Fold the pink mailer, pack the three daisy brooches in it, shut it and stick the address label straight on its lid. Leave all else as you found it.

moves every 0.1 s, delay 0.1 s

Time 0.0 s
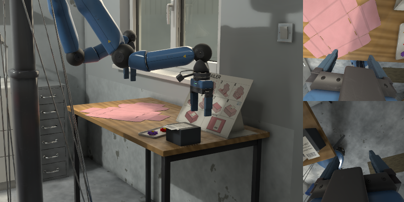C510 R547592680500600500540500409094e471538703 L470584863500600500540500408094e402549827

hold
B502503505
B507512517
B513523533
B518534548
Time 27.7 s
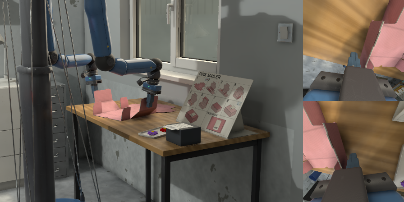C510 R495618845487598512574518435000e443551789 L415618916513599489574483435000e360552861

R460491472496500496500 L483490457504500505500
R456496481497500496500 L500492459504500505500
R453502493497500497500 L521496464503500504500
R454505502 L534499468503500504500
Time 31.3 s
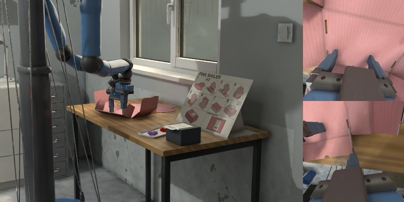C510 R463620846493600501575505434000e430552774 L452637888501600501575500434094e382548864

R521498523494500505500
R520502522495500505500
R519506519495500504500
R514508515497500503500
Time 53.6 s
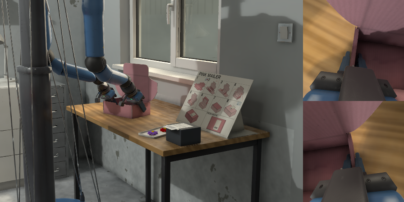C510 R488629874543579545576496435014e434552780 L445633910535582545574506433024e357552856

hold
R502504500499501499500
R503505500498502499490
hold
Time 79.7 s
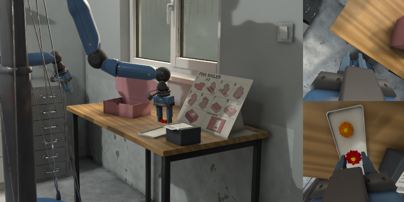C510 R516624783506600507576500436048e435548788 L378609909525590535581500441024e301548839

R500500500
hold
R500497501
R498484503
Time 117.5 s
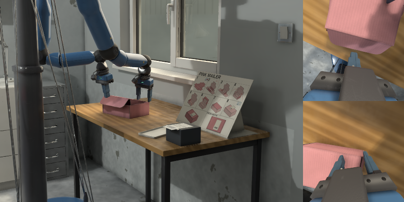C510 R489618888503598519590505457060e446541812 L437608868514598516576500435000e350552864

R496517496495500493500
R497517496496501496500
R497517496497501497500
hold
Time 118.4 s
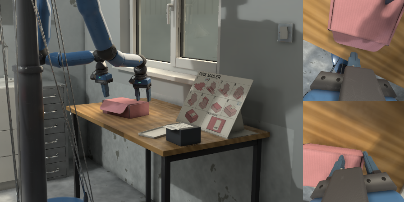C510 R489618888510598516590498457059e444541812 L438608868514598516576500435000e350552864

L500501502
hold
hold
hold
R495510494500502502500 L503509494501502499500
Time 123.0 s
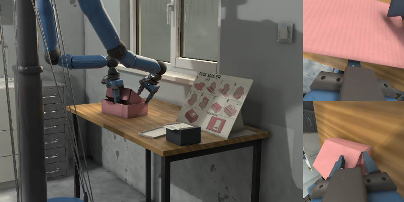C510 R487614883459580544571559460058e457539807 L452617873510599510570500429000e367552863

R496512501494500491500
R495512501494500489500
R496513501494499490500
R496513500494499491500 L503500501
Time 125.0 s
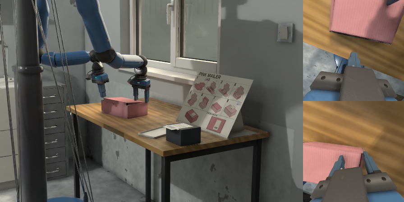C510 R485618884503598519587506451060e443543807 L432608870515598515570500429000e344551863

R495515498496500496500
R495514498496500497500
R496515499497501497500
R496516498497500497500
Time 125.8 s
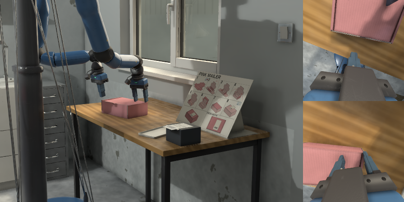C510 R485618884512598514587496451059e441543808 L432608871515598515570500428000e343550863

R507477488504505499500 L509478533502505497500
R514471476509509501500 L511474537503505496500
R518476467512511502500 L511472539503506496500
R522483463514512503500 L511471540504506496500
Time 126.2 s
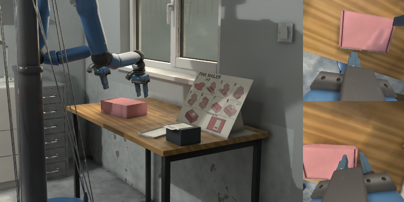C510 R489608876512597523581504442035e437548796 L437596889522596516563498422000e347551860

R524487463514512503500 L512471542504506496500
R524487464514512503500 L513472543503506496500
R523487464514512503500 L513472544503506496500
R523487464514512504500 L512472543504506496500
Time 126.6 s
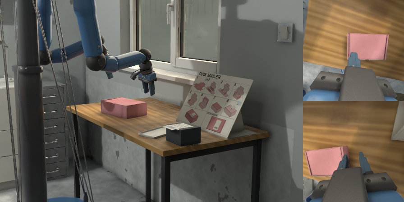C510 R498603861512591539571520432035e433551785 L442585905529594518556498417000e354552860

R523487463514512504500 L511471542504506495500
R523486463514512503500 L511471541504507495500
R523486463514513503500 L511472540503506496500
R523486464513513503500 L511474538503505497500
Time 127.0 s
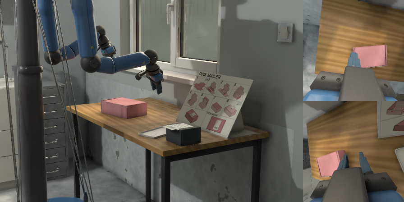C510 R509596845516582556556539427035e428552778 L446572923538591519547499412000e365552866

R523487464513512503500 L510478533503505497500
R524487464514512503500 L507483526502504497500
R524486463514512504500 L504491514
R524485462514512504500
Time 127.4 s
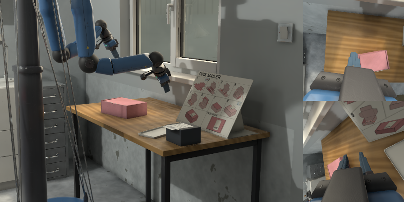C510 R519590829524569568539557428035e426552775 L450564937543588519541500409000e374550876

R524485462514512503500 L500499499
R524486462513512503500
R524486462513512504500
R524486463514512504500
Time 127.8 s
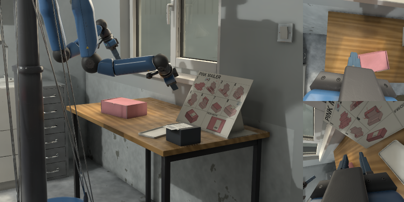C510 R531583810535554577521575438035e432552773 L450563937543588519541500409000e375550877

R524486463514512503500
R525485462514513503500
R525485461514513504500
R525485460514512504500
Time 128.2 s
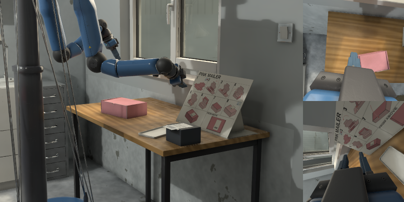C510 R542576793547539579505588453035e438551769 L450563937543588519541500409000e375550877

R524485461513512503500
R524486461513512503500
R524486462513512503500
R523486464513512503500
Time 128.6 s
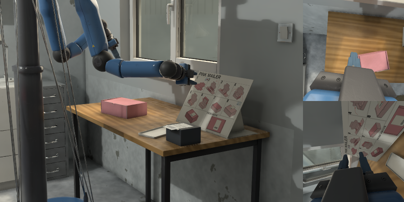C510 R553570776559525576494596473035e446548763 L450563937543588519541500409000e375550877

R520488467512510503500
R516490473509508502500
R510494484505505501500
R503498495502502501500
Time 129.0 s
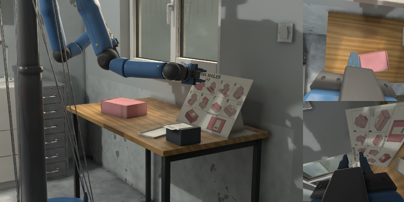C510 R560566764567517572489598487035e450546759 L450563937543588519541500409000e375550877

hold
hold
hold
hold
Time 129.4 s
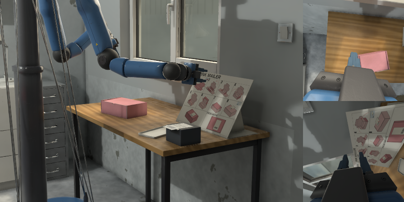C510 R560566764568517572488598488035e450546759 L450563937543588519541500409000e375550877

L500499499
L499499498
hold
hold
hold
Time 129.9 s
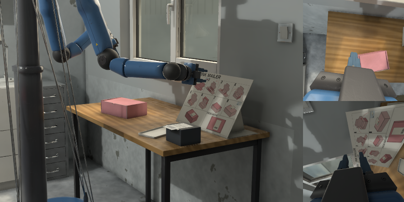C510 R560566764568517572488598488035e450546759 L450563936543588519541500409000e374550876

B496503495
B488509484
B479517471
B471524461
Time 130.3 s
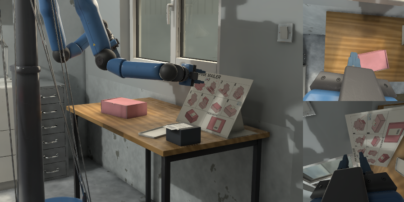C510 R553567756571518568487598488035e442546756 L452564933543589517537500407000e372550877

B465529454
B463531450
B464530450
B468527455
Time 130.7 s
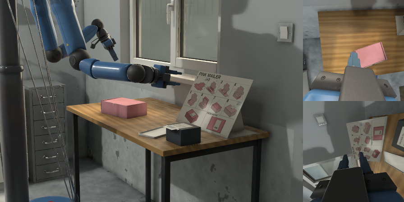C510 R521565732580517557486599490035e413546749 L446563923546588511523500403000e361550879

B475521465
B484514477
B493505490
hold
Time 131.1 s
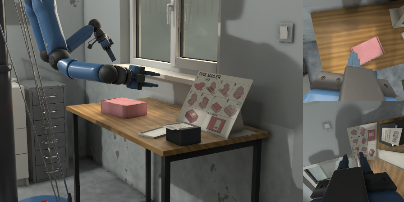C510 R505565723584517551485599491035e399546748 L445563919547588507516500401000e357550881

hold
hold
L499499500
hold
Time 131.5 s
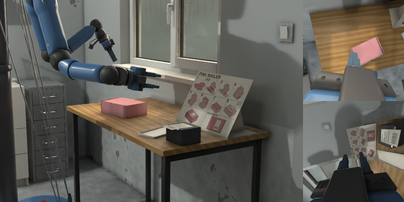C510 R507566723584517551485598491035e399546747 L446563918546588507516500401000e357550880

hold
hold
hold
hold
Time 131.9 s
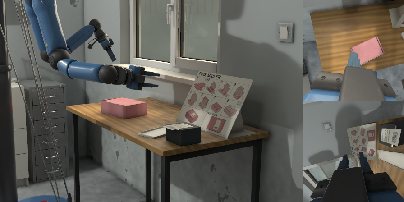C510 R506566723584517551485598491035e399546747 L445563918546588507516500401000e357550881

R500502500 L500501500
R499505500e500506500 L499505500e500506500
R499511500e500513500 L499512500e500513500
R500517500e500519500 L499518500e500519500
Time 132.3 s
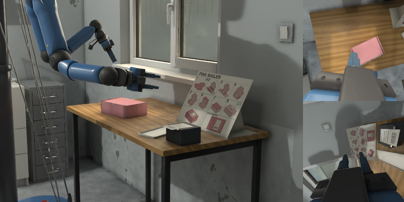C510 R506568723584517551485598491035e399547747 L446565918546588507516500401000e357551880

R501523500e500521500 L500523500e499521500
R501527500e501521500 L501527500e498522499
R500524500e500521500 L501524500e499521499
R499520500e500520500 L500521500e500520500
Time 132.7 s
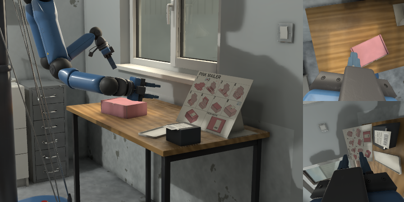C510 R506580723584517551485598491035e399558747 L446577918546588507516500401000e356562880

R499519500e500520500 L499520500e500520500
R499520500e500520500 L499520500e500520500
R500520500e500520500 L499520500e500520500
R500520500e500520500 L500520500e500520500
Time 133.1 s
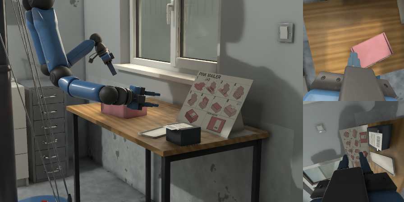C510 R506587723584517551485598491035e399565747 L446585918546588507516500401000e356569880

R500519500e500520500 L500519500e500520500
R500518500e500520500 L500518500e501520500
R500519500e500520500 L500518500e501520500
R500519500e500520500 L500519500e501520500
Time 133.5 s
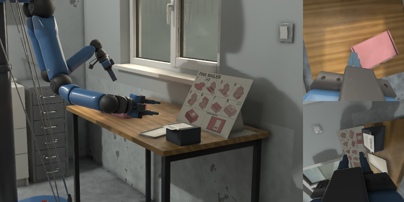C510 R506596723584517551485598491035e399574747 L446594918546588507516500401000e356578880

R500519500e500520500 L500519500e500520500
R500517500e500520500 L500517500e501520501
R500512500e499519501 L500512500e503518501
R500505500
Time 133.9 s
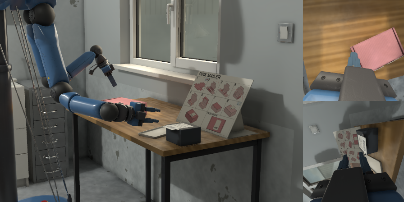C510 R506605723584517551485598491035e399585747 L446602918546588507516500401000e357589880

hold
R499500500 L500500500
hold
hold
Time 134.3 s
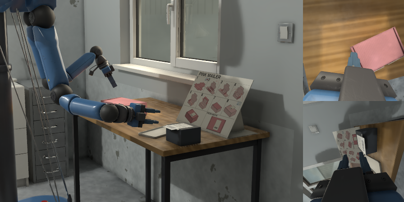C510 R506605723584517551485598491035e399585747 L446602918546588507516500401000e357589881

R506511504
R513521508
R517525510
R518526510
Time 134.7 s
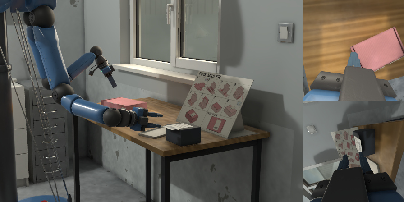C510 R511612726584517551485599491035e402584746 L446602918546588507516500401000e357589881

R518520511
R518512511
R517506510
R515504509
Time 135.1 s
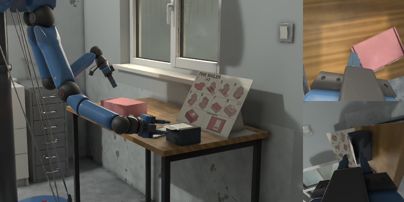C510 R518618730584517551485599491035e407582745 L446602918546588507516500401000e357589881

R509502506
hold
R500500500
R500500500500501500465
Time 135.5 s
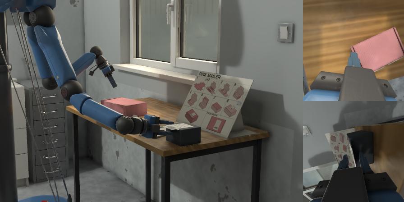C510 R521619732584517551485598491035e411580745 L446602918546588507516500401000e357589881

hold
hold
hold
hold
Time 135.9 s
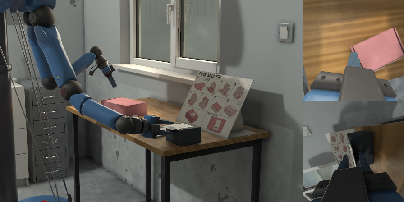C510 R521619732585517550485598492027e410580745 L446602918546588507516500401000e357589881

hold
hold
R499504500500500501500 L500500500
R499502500
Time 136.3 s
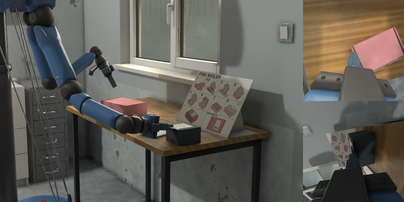C510 R521618732585516551486599491000e411580745 L446602918546588507516500401000e357589881

R499494500
R499483499
R497473498
R494467497
